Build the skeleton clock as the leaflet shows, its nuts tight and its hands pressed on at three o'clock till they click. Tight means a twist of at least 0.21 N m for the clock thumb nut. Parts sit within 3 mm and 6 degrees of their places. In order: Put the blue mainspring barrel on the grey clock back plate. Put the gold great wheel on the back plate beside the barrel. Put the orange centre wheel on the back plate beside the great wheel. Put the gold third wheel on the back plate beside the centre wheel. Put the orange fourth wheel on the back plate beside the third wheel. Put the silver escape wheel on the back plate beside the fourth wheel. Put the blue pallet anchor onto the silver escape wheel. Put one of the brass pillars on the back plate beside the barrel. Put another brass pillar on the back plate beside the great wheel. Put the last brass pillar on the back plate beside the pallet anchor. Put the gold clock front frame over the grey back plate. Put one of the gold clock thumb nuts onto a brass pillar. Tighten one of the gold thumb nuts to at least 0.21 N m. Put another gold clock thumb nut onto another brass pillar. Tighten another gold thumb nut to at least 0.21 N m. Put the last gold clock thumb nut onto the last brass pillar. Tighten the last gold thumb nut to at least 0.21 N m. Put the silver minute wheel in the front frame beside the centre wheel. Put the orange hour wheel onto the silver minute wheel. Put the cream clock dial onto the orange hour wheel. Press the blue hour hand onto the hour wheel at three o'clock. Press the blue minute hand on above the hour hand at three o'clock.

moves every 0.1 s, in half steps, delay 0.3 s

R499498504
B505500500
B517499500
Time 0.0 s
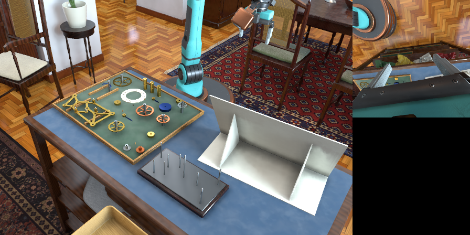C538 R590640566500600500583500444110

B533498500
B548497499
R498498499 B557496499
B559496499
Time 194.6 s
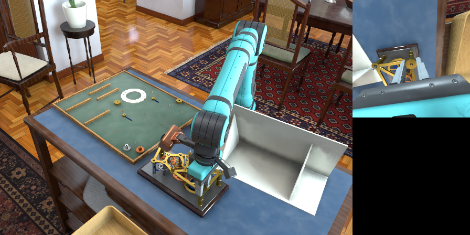C538 R528686399500600500440500420027

R499496502500518500500
R499496502500518500500
R499496502500518500500
R499496502500500500500
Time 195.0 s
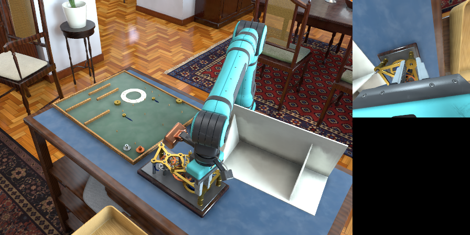C538 R528686399500600500431500427027

hold
hold
hold
hold
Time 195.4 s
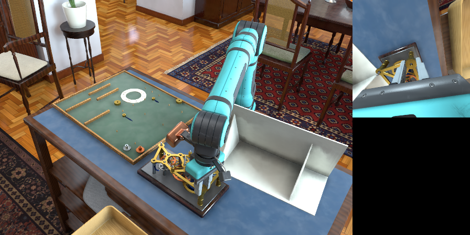C538 R528686399500600500427500432027

R499496504500500500500
R499496504500514500500
R499496504500528500500
R499496502500544500500
R499496502500548500500
R499496502500538500500
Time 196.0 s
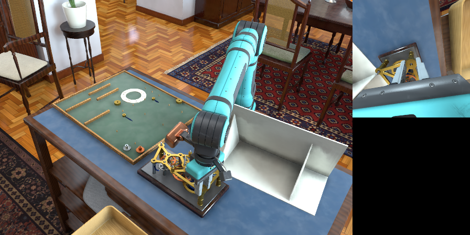C538 R528686399500600501428500431027

hold
hold
hold
hold
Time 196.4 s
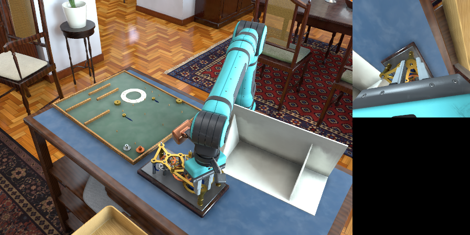C538 R528686399500600501415500448027

R499498502498518499500
R499498502500534500500
R499498502500548500500
R499498502500550500500
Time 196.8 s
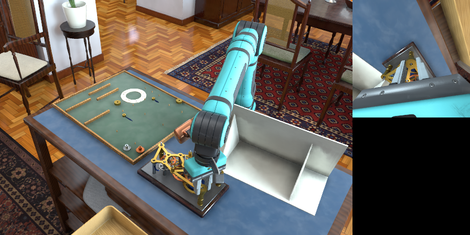C538 R528686399500600501413500451027

R499498502500538500500
hold
hold
hold
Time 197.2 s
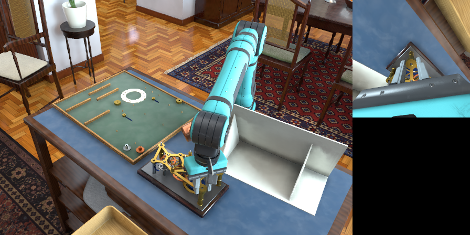C538 R528686399500600501404500472027

hold
R499496502500502500515
R499496502500502500508
hold
hold
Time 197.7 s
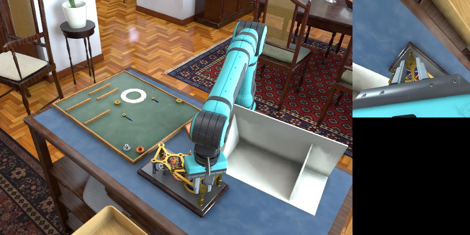C538 R528686399500600501403500477027

R501494504
R501476504498500499500
R498456506
R493430512498496499500
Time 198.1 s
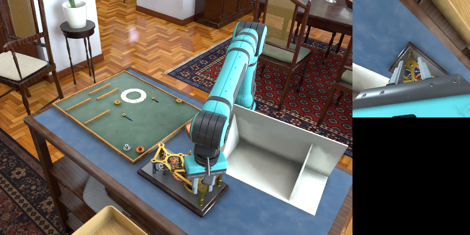C538 R528686399500600501402500478035

R484418528498490499504
R466428558498480499500
R447446587499468502500
R432474612499460502500
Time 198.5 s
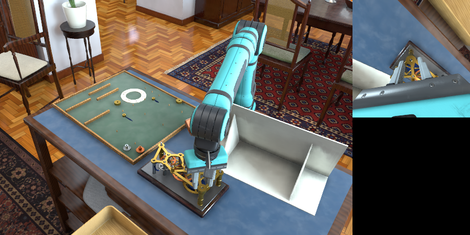C538 R528680400500600500403500478037

R424494622499456502500
R422510629500454500500
R421516631500454500500
R421518631500454500500
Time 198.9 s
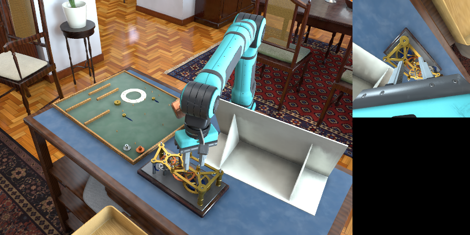C538 R518672415500600499409500459039

R421518631501454503500
R421518631501454503500
R421518631501454503500
R421518631501454503500
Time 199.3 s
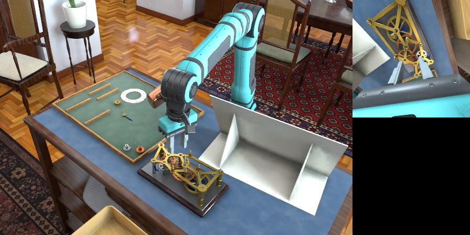C538 R508675432501600499420500440039

R421520631499454502504
R421518631499454502500
R421518631502454501500
R422518629501454503500
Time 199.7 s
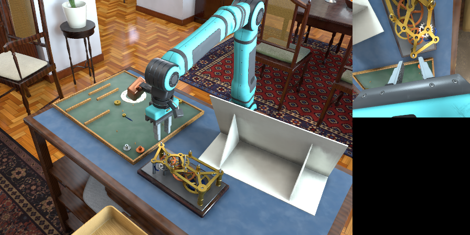C538 R494679454500600499440500420043

R422520629501454503500
R422520629501454503500
R421518631501454503500
R422518629501454503500
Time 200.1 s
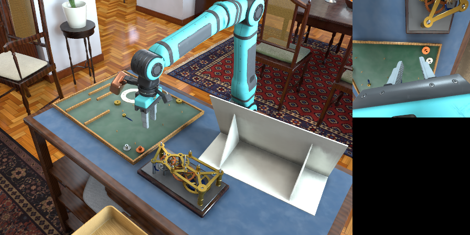C538 R481682474501600499462499407043

R422520629502452501500
R422520629500452500500
R422518629500454500500
R424520628499454502500
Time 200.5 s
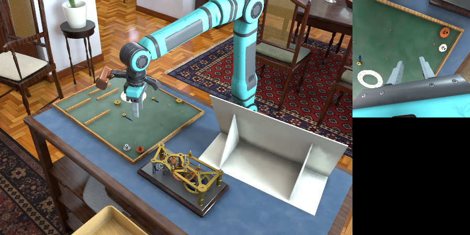C538 R469685495500600499487499401043

R425522626501456503504
R426526622501456503500
R432532614501458503500
R445538593501466503500
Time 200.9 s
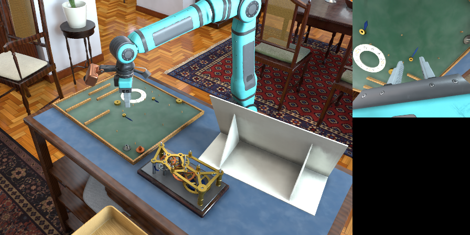C538 R456689514501600499512499401043

R460540569501476503504
R479530539502486501497
R491516520
hold
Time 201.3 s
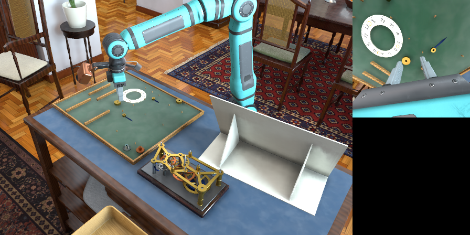C538 R447694529500600499531499405047

hold
hold
hold
hold
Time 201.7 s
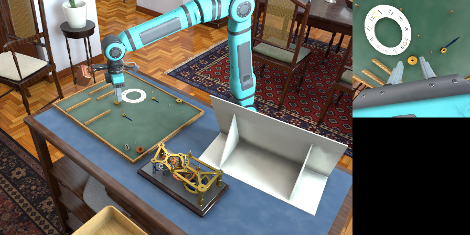C538 R445697533501600500535500406044

hold
hold
R505498498
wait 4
R497512497499500502500
R493528495
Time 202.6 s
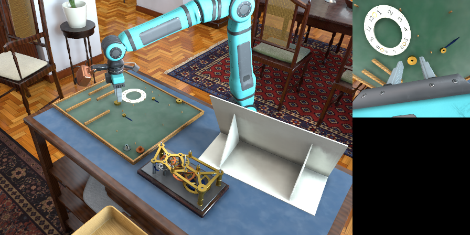C538 R446697532501600500535500406044

R491542495
R495542496
R499530497
hold
hold
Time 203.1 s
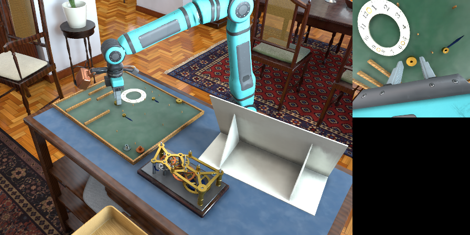C538 R444702532500600500535500406044

R502498501499500502460
R502498501500500500460
R502496501500500500460
R502496501500500500490
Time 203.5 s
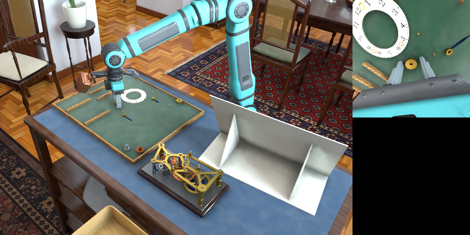C538 R444705531500600500535500406044

R502494501500500500490
R502476501499500502490
R504456499500498500500
R509426493500494500500
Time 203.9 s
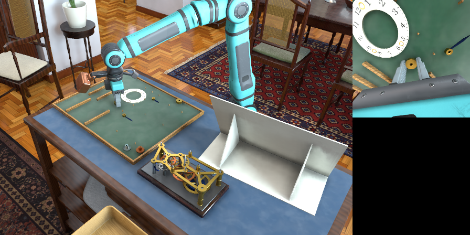C538 R444705531500600500535500406027

R517408483500488500500
R531410462500474500500
R546424444500462500500
R555446430500454500500
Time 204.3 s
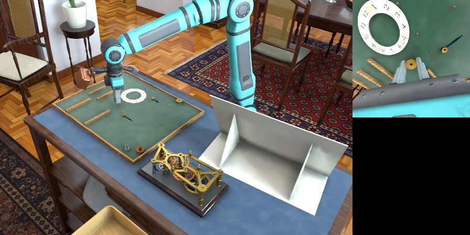C538 R445696531500600500537500407027

R559462424500450500500
R560476422500450500500
R560484422498450499500
R560488422498450499500
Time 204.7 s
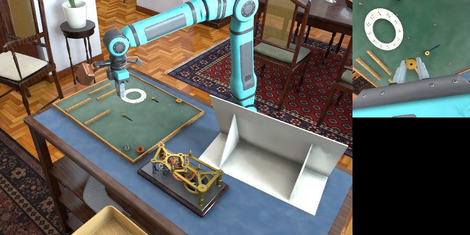C538 R452686521499600500556500417027

R560488422498450499500
R562488422500448500500
R563488420500448500500
R562488422500448500500
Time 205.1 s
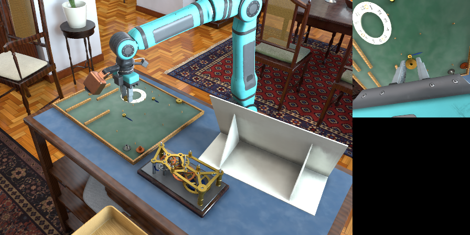C538 R459685510500600500574500433027

R560490422498450499500
R560490422498450499500
R561490420498450499500
R563488419500448500500
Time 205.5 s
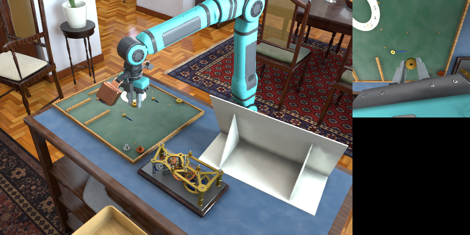C538 R469683498499600500590501457027

R565488419500448500500
R568488418500448500500
R570488417498450499500
R574488414498450499500
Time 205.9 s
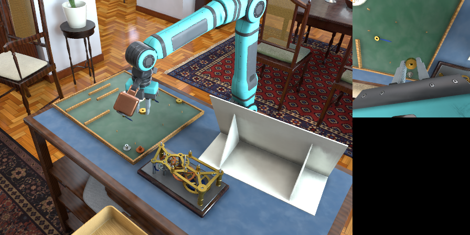C538 R478682485499600500599501483027

R578488413498450499500
R581488410500450500500
R586486410500448500500
R590486405500448500500
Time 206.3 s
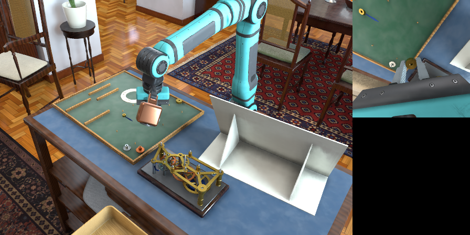C538 R488681472499600500599501511027

R594486404501448498500
R600486400501450498500
R604486399499452497500
R609486399498454499500
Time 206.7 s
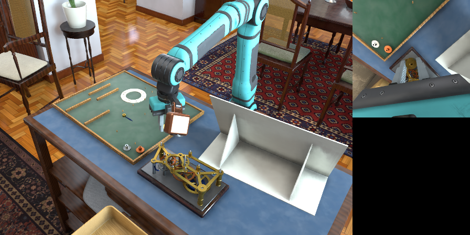C538 R501679458499600500592501538027

R611486399498454499500
R612488402500456500500
R611492404500458500500
R608500407500460500500
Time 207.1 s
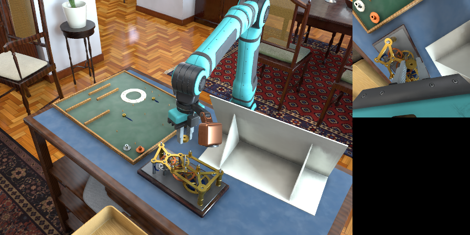C538 R517677442499600500579501561027

R600510411498462499500
R581522429499470497500
R558532451499478497500
R533526474
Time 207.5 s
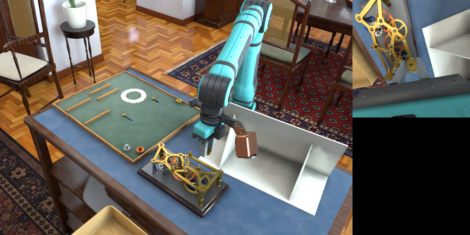C538 R536677425499600500561501579027

R515516488
hold
hold
hold
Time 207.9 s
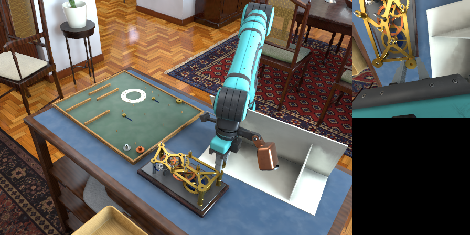C538 R544681418500600500553500585027

hold
R499496504
hold
R496496505
R495496507
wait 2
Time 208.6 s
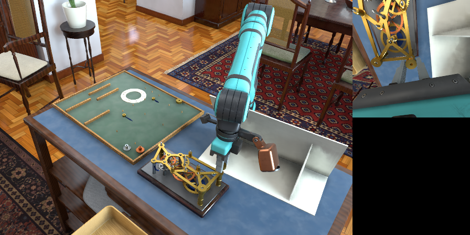C538 R544682418500600500553500585027

hold
R502506501
R502514501
R502518501
R502516501
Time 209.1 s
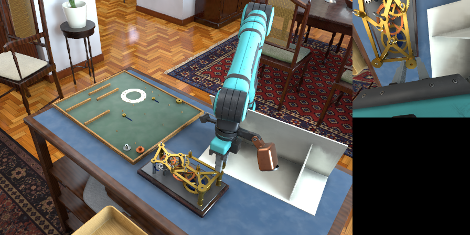C538 R543682418500600499553500585027

R499514502
R499512502500500500500
R499510502
hold
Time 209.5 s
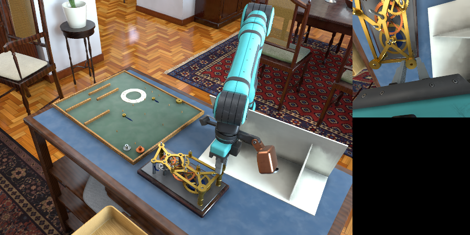C538 R544684418500600500553500585027

hold
R500498500500528500500
R499498502500558500500
R499498502500598500500
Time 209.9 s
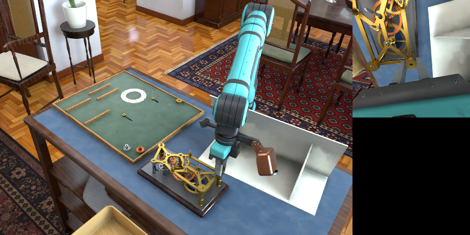C538 R544686418500600500553500585027

R499498502500624500500
R499498502500642500500
R499498502500648500500
R500498500500652500500
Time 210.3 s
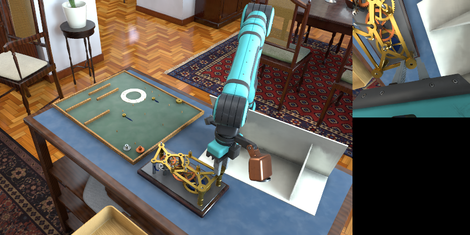C538 R544686418500600500582500557027

R500498500500652500500
R500498500500652500500
R500498500500652500500
R500498500500652500500
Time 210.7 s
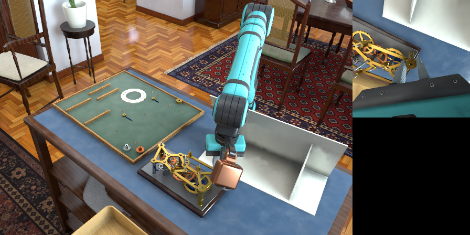C538 R544686418500600500599500489027

R500498500499652502500
R500498500499652502500
R500498500500652500500
R500498500500652500500
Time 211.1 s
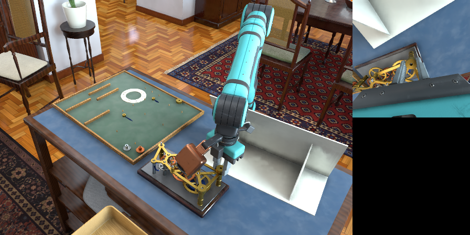C538 R544686418500600500559500420027

R500498500500648500500
R500498500500634500500
R500498500500612500515
R500498500500574500508
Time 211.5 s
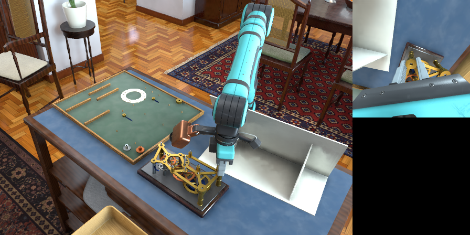C538 R544686418500600500481500402027

hold
hold
hold
R499498504
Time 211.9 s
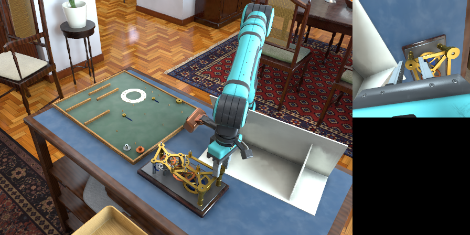C538 R544686418500600500430500428035

R499500504500496500500
R499500504500472500500
R499498504500444500500
R499498502500410500500
R499496502500386500500
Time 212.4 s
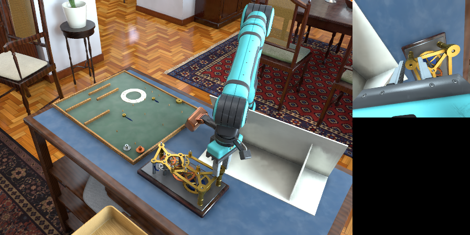C538 R544686418500600500429500430035

R501498503498372499500
R501496503498366499500
R501496504498364499500
R499496504499364502500
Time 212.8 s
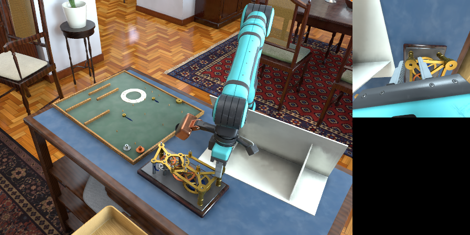C538 R543686418500600501468501405035

R499498502499364502500
R499498502497366501500
R499498502498366499500
R499496504498366499500
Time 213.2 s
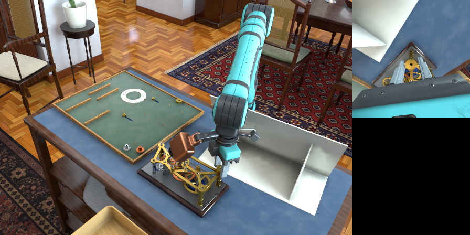C538 R544686418500600500548501412035

R499496504500364500500
R499496502500364500500
R501498503500364500500
R499498502500364500500
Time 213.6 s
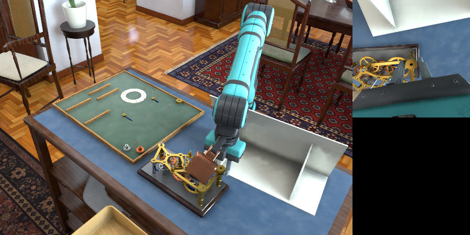C538 R544686418500600500591500458035

R499498502500366500500
R499496502500368500500
R499496502500378500500
R499496502501394498500
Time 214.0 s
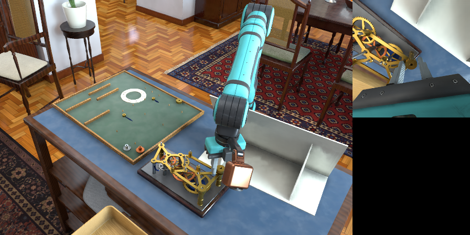C538 R544686418499600500595501531035

R499498502501428498500
R499498502
hold
R501496504500498500487
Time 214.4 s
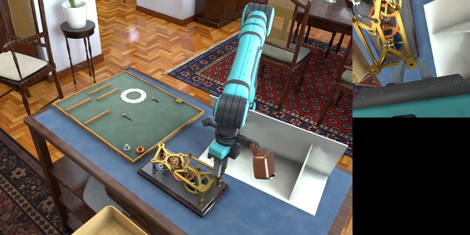C538 R544686418500600500553500585035

hold
hold
hold
R499498502500500500493
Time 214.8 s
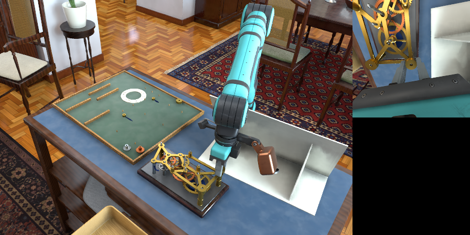C538 R544686418500600500548500588027

R499498502500500500504
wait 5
R499498502500528500500
R499498502500558500500
R499498502500594500500
R499498502498614499500
R499498502498626499500
